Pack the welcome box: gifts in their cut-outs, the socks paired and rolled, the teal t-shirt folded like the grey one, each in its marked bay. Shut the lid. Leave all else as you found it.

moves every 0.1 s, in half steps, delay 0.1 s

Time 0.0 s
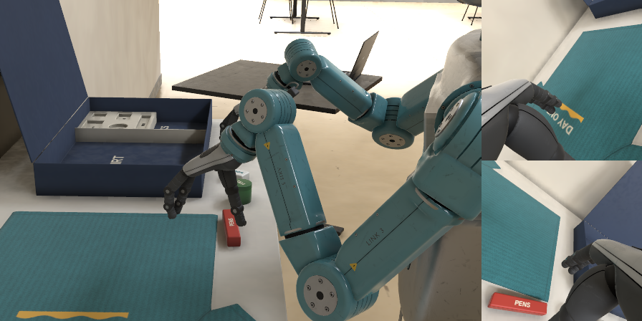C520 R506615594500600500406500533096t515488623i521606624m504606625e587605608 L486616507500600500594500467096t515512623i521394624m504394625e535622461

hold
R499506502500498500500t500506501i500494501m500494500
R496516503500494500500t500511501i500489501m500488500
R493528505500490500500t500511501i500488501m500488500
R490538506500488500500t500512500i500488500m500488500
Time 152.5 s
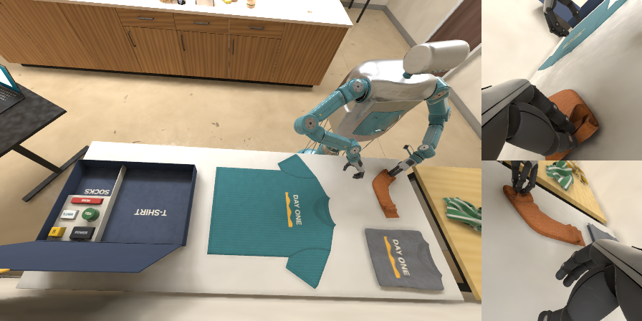C561 R674741366500600500580500440049t515515624i521579625m504578625e586674396 L756760374476596483578529555001t515463626i522448626m504446626e825702452

Lm500506499
Lt501485495i499510496m501504497
Lt502475490i498516493m501506495
Lt504467486i498520491m501508495
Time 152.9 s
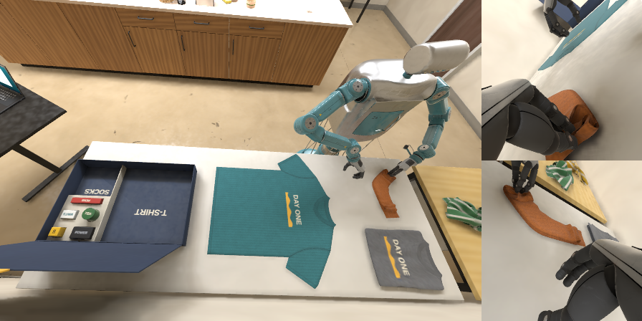C561 R674741366500600500580500440049t515515624i521579625m504578625e586674396 L756760374476596483578529555000t515464626i521449626m504450626e825702452

hold
Lt504468486i495516492
Li497518491
hold
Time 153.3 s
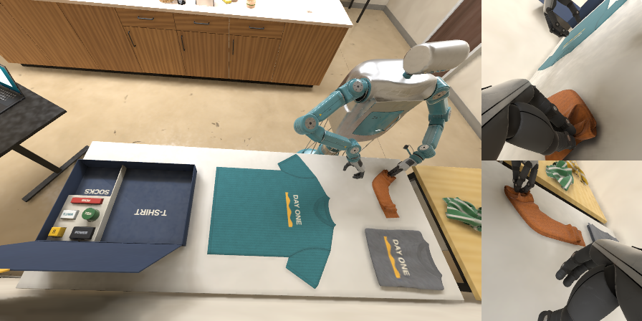C561 R674741366500600500580500440049t515515624i521579625m504578625e586674396 L756760374476596483578529555000t513462625i521452625m504450625e825702452

hold
L500500500
L498498499504500497500
L496494498505500494500
L495490497507500490500
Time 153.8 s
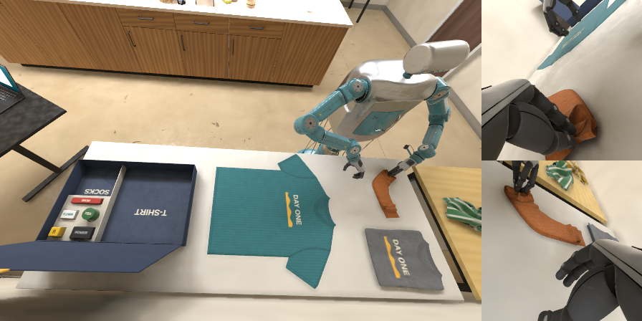C561 R674741366500600500580500440049t515515624i521579625m504578625e586674396 L756759374478596485579527555000t513462625i522451625m504450625e825702451

L495486497509500487500
L494484495511500483500
L494484495512500484500
L496484496512500486500
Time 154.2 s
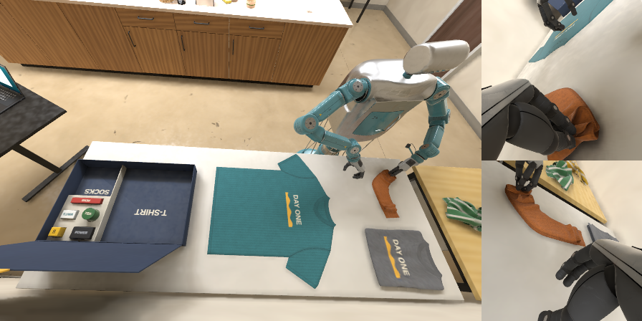C561 R674741366500600500580500440049t515515624i521579625m504578625e586674396 L755757374486599490581517557000t513462625i522451625m504450625e823703448

L496484496510500485500
L496486496511500483500
L493486496512500484500
L490488493512500486500
